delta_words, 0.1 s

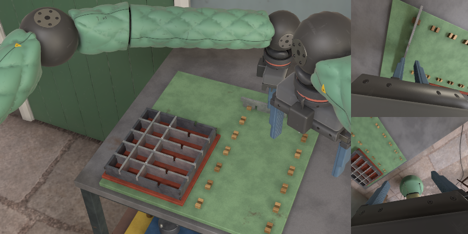R 178 639 559, 0 100 0, 70 0 -71, 110. L 196 893 945, -1 100 -1, -33 -1 -94, 25. Camera 1708, -4 70 71, 100 5 0

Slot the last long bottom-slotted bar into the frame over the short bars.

R right 0 tipaway 0 L right 19 down 4 away 6 cw 5
